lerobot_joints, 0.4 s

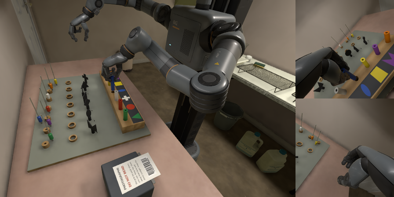R joints 27 96 -21 102 -98 59 -153, 558 -368 1021, 0 1 -100, 99 -10 0, 34, tips 16 21 123, 26 72 124, 6 73 125, -13 40 67. L joints 59 51 -70 134 33 -83 79, 472 -6 949, 4 -1 -100, -96 28 -4, 6, tips 15 -34 123, 24 -56 126, 6 -57 124, -14 -42 57. Torso joints 625. Base. Camera 621 606 1315, -40 -69 -60, -90 43 10
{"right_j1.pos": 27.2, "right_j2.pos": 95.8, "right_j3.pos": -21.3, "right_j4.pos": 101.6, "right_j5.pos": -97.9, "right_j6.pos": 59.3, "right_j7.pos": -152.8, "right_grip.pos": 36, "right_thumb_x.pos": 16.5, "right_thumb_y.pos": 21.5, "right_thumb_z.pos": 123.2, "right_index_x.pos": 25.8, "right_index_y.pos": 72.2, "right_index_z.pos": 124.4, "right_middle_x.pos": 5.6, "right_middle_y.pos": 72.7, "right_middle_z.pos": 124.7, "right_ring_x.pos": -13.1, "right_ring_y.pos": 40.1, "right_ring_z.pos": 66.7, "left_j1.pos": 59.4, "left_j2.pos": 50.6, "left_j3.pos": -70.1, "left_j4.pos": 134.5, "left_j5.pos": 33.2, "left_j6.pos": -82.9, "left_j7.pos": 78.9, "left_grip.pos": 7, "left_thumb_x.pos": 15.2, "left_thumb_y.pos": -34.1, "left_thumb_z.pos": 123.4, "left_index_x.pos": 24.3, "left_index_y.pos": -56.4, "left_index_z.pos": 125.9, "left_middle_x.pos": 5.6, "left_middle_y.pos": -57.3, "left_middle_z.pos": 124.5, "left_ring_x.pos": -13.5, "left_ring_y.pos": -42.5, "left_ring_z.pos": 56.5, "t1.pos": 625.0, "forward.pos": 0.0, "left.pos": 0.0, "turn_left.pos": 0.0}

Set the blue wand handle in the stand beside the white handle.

{"right_j1.pos": 27.2, "right_j2.pos": 95.7, "right_j3.pos": -21.3, "right_j4.pos": 101.6, "right_j5.pos": -97.9, "right_j6.pos": 59.3, "right_j7.pos": -152.8, "right_grip.pos": 36, "right_thumb_x.pos": 16.6, "right_thumb_y.pos": 21.1, "right_thumb_z.pos": 123.3, "right_index_x.pos": 25.6, "right_index_y.pos": 72.5, "right_index_z.pos": 124.4, "right_middle_x.pos": 5.6, "right_middle_y.pos": 72.9, "right_middle_z.pos": 124.7, "right_ring_x.pos": -13.1, "right_ring_y.pos": 40.1, "right_ring_z.pos": 66.8, "left_j1.pos": 59.3, "left_j2.pos": 50.4, "left_j3.pos": -70.3, "left_j4.pos": 134.2, "left_j5.pos": 33.1, "left_j6.pos": -82.9, "left_j7.pos": 78.8, "left_grip.pos": 0, "left_thumb_x.pos": 21.2, "left_thumb_y.pos": -63.1, "left_thumb_z.pos": 111.4, "left_index_x.pos": 22.3, "left_index_y.pos": -37.4, "left_index_z.pos": 117.9, "left_middle_x.pos": 5.6, "left_middle_y.pos": -43.3, "left_middle_z.pos": 117.5, "left_ring_x.pos": -13.5, "left_ring_y.pos": -42.9, "left_ring_z.pos": 56.2, "t1.pos": 625.0, "forward.pos": 0.1, "left.pos": 0.0, "turn_left.pos": 0.0}
